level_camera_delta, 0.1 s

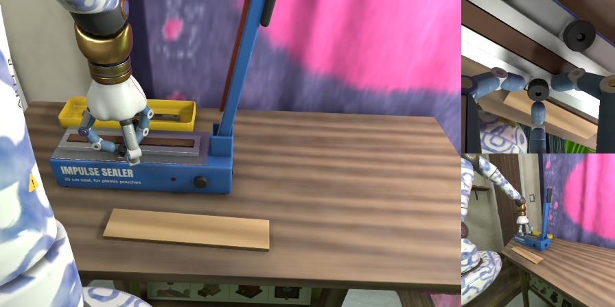R -166 441 518, 0 100 1, 100 0 -2, 34, tips 0 -25 133, 22 12 132, -22 13 132. Base. Camera 527, 2 65 76, 100 -3 0

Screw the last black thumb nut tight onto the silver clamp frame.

R500504499500500500500t500500499i500500500m500501500 B500500500
